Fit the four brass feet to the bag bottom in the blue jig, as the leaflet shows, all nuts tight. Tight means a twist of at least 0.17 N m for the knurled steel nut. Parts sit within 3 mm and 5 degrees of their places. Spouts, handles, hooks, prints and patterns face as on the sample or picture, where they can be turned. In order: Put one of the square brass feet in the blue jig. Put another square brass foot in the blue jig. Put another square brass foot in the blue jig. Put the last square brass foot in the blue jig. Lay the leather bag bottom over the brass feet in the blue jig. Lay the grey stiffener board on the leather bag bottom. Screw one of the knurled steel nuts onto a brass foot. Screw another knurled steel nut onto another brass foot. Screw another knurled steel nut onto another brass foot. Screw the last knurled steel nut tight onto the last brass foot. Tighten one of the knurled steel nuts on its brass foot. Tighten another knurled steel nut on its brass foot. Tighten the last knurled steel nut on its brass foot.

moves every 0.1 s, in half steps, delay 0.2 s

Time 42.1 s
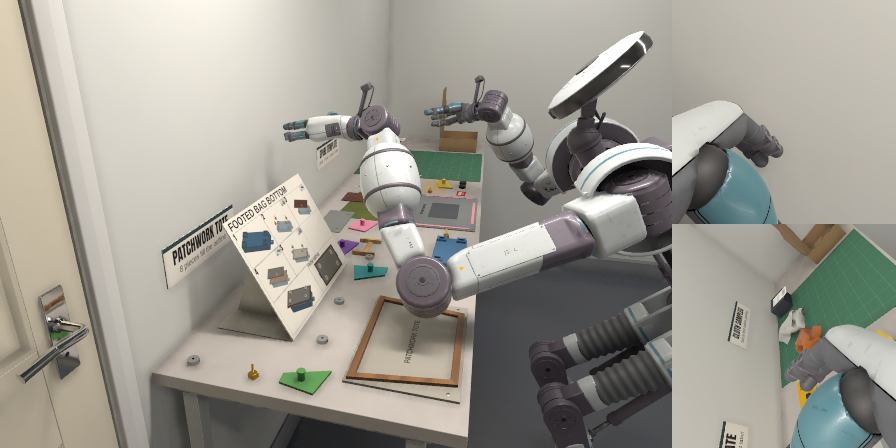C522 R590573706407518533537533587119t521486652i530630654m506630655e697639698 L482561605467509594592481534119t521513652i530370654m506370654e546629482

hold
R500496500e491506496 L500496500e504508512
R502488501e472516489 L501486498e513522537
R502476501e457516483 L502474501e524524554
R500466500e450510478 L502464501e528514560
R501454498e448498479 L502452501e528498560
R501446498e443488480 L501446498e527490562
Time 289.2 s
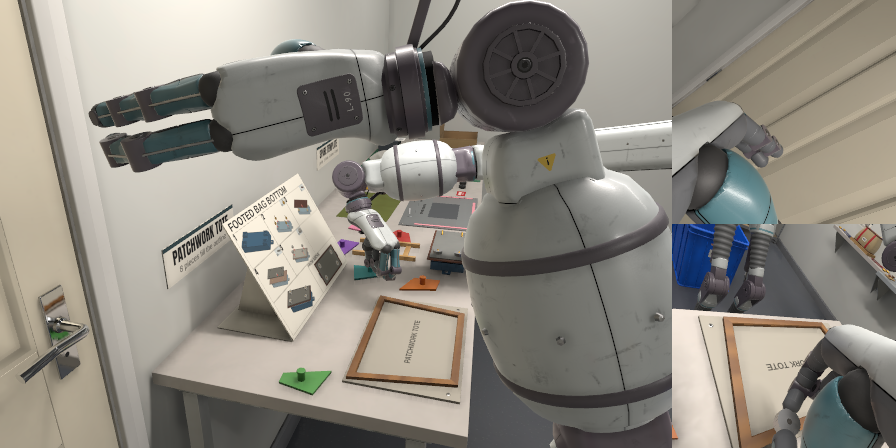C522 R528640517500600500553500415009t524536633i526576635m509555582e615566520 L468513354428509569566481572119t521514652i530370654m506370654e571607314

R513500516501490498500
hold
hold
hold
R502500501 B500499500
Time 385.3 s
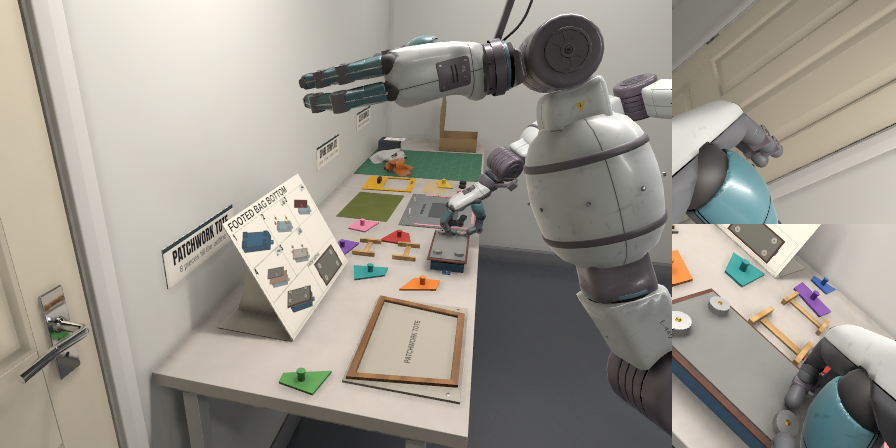C522 R598648598501600501400501501014t524534633i526582635m508554593e726547619 L504513417428509569566481572119t521514652i530370654m506370654e606607376

R497500501498454499500
R498500499498452499500e479500498
R498500499500452500500
R496498499500452500500
R499502497498444499500
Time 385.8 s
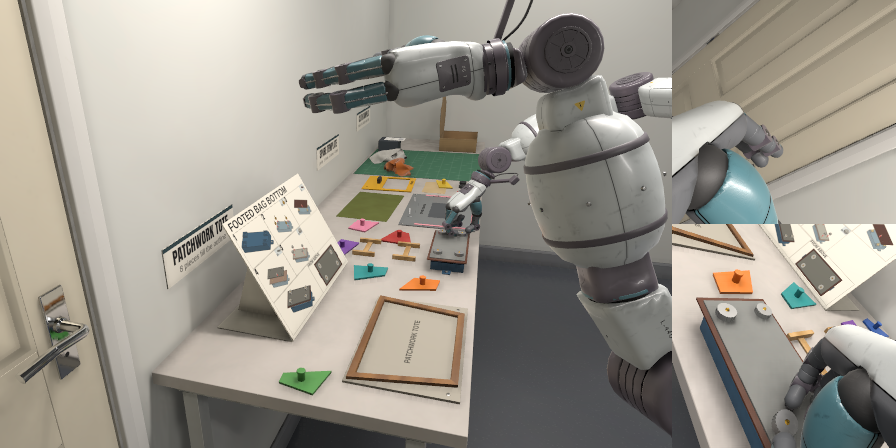C522 R597648598501600500408501460014t524534633i526582635m508554593e722546619 L504513417428509569566481572119t521514652i530370654m506370654e606607376

R499500497498434499500e454520492
R499500497500428500500
R497500497501416498500
R499502497501398498500e397522477
R500502496501386498500
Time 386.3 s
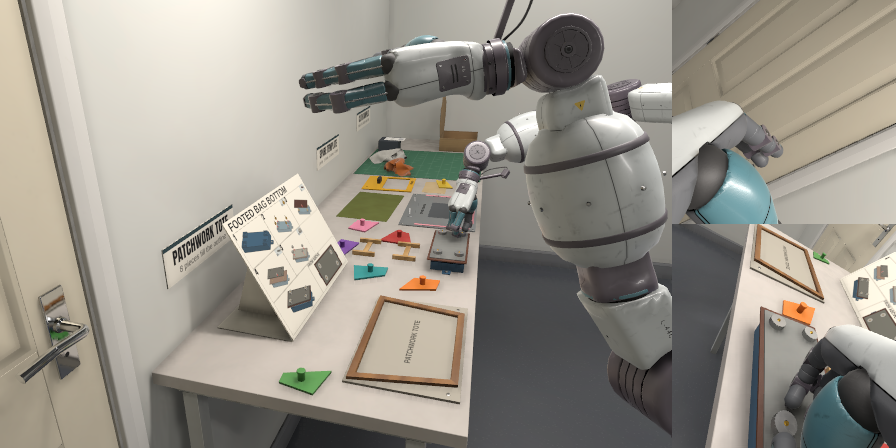C522 R597648598500600500444500417014t524534633i526582635m508554593e713550618 L504513417428510569566481572119t521514652i530370654m506370654e607607376

R499500497501382496500e378512461
R501502498502380494500
R501500498504380495500e392498453
R503502497503382497500
R503498499505382498500e430484466
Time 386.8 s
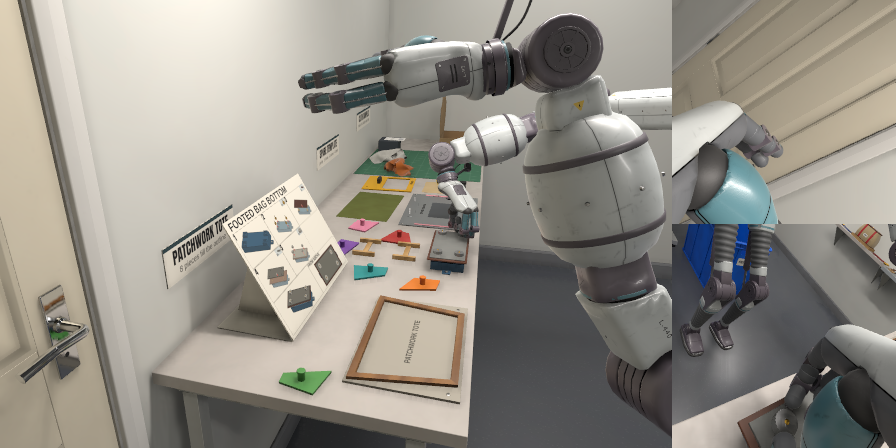C522 R597648597499600499542499409014t524534633i526582635m508554593e687555610 L503513417428510568566481572119t521514652i530370654m506370654e606607377

R504502501506410496500
R501498503506456496500
hold
hold
R499500502
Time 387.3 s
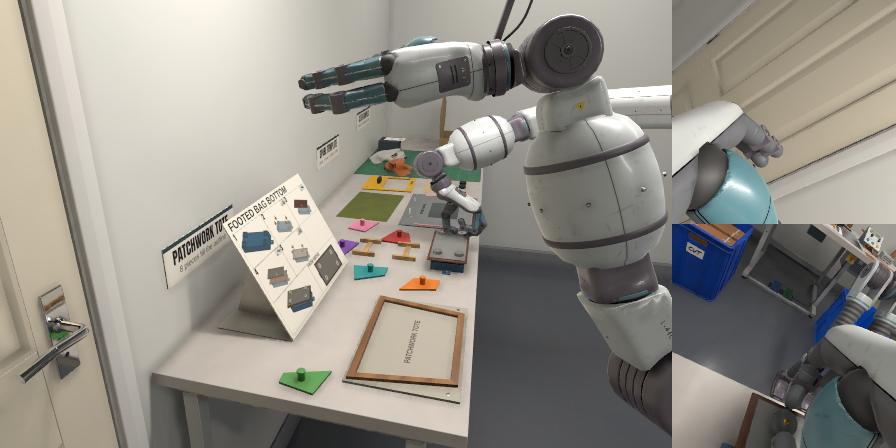C522 R598648597501600500592499460014t524534633i526582635m508554593e672553603 L503513417428509569566481572119t521514652i530370654m506370654e607607376

hold
hold
R497500501500500500500
hold
hold
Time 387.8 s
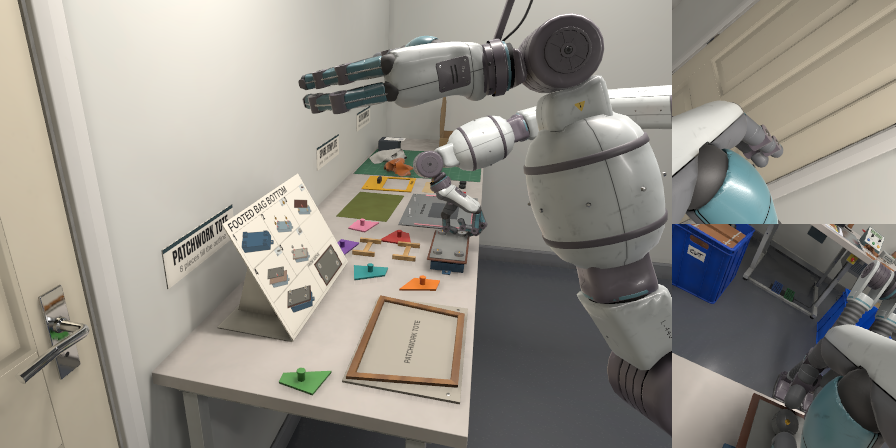C522 R598648597501600501591499460014t524534633i526582635m508554593e672553603 L503513417428509569566481572119t521514652i530370654m506370654e607607376

Ri500499500
Rt500503500i500496500
R503500499t500504500i500495500
Rt500504500i500495500
R502500501498504499500t500503500i501495500
R500502500498512499500t500498500i500499500
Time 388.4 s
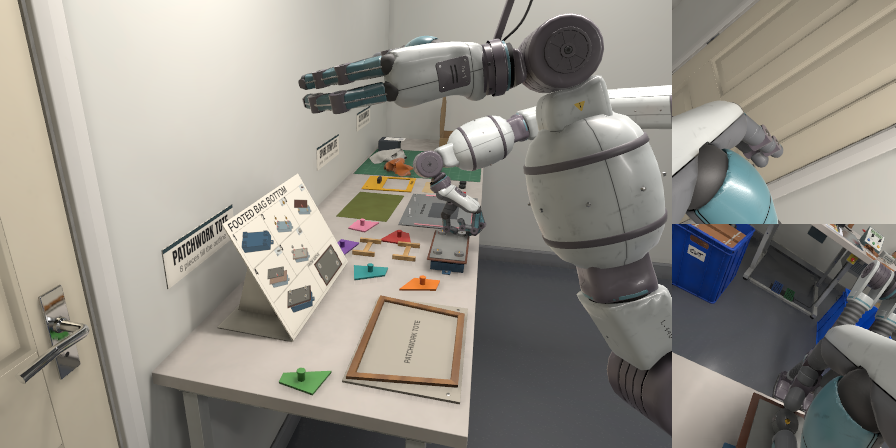C522 R598648597501600501591499460010t524536633i526578636m509554593e672553603 L503513417428509569566481572119t521514652i530370654m506370654e607607376

R500502500500524500500t500500499i500498499m500500499
R497502501500558500500t501503498i501495497m500500496e523504511
R497502503500594500500t501506498i501494497
R499500504500614500500t501505498m500500496e570506534
R498500506499620502500t501506498i501493497m500500496
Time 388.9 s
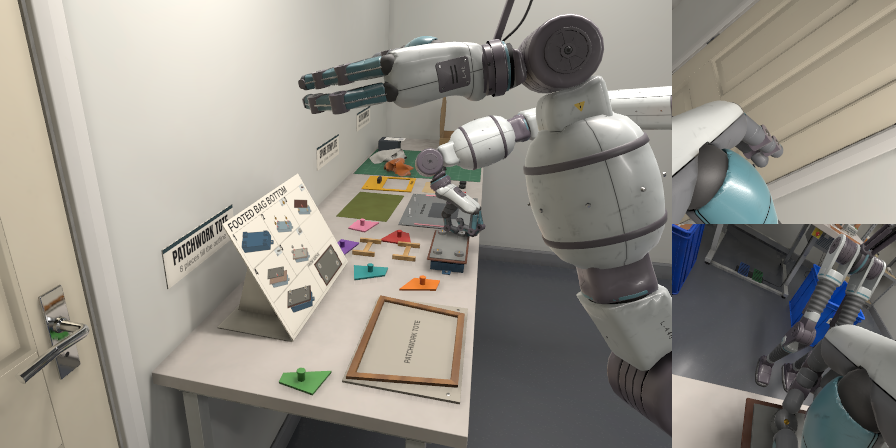C522 R598648597501600501575500434008t524537632i527576635m509554590e674554604 L503513417428509569566481572119t521514652i530370654m506370654e606607376

R498500506499620504500m500500496e605496544
R500502506499618504500i501493498m500500496
R500502504497616503500m500500496e616482537
R502502505497612503500
R502502505499596504500m500500496
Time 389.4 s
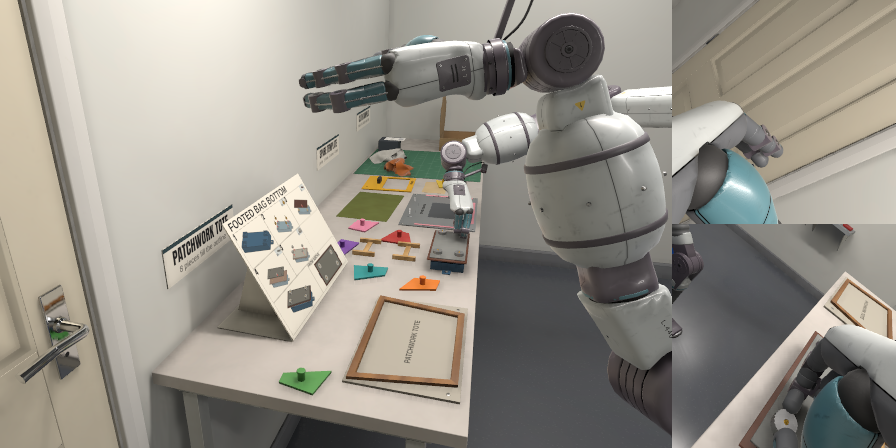C522 R597648597502600501480502402007t524538632i527575635m509555584e696554613 L504513417428509569566481572119t521514652i530370654m506370654e607607376

R503502503499578504500
R503502503499568504500e554476510
R501502503501564503500m500501499
R502502501501556503500
R502502501501550503500
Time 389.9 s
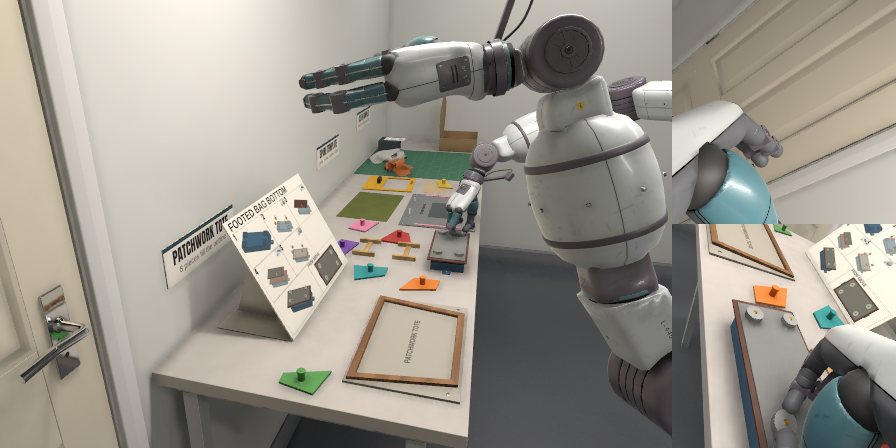C522 R597649598502600500417502444007t524538632i526575636m509555579e717549618 L504513417428509569566481572119t521514652i530370654m506370654e606607376

R502502501499546502500
R502502501500546500500
R502504501500546500500
R503504499502546501500
R503502499502548501500
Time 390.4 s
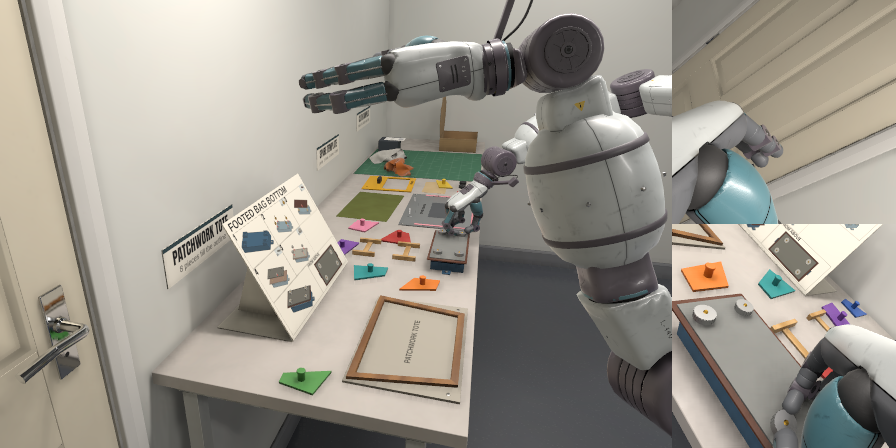C522 R597649598502600499401502485008t524537632i526575636m509555579e723544619 L504513417428509569566481572119t521514652i530370654m506370654e606607376

R503502499502548501500
R503504499502548501500
R503504499502556501500
R503502499502568501500
R503502499502576501500e461516495
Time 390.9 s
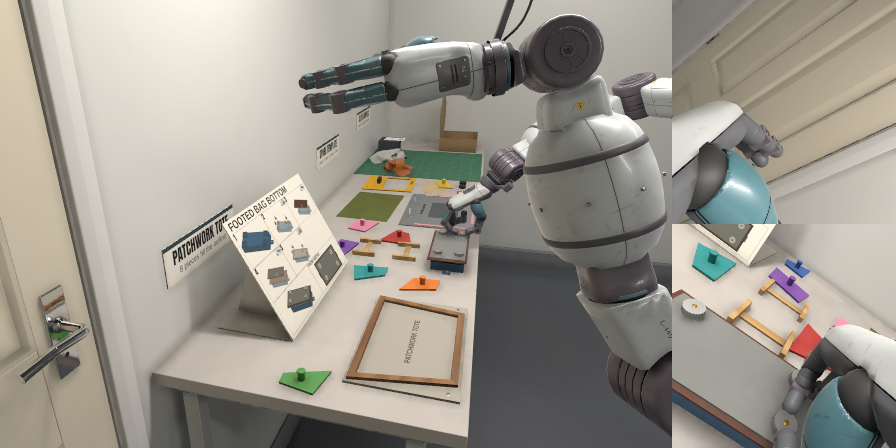C522 R598648599501600500404501528008t524537632i526575636m509555579e725546619 L503513417428509569566481572119t521514652i530370654m506370654e606607376

R501504498501588498500
R501504498501604498500
R501504498503614499500e397526479
R501504496503618497500
R500502496501618496500e387530466
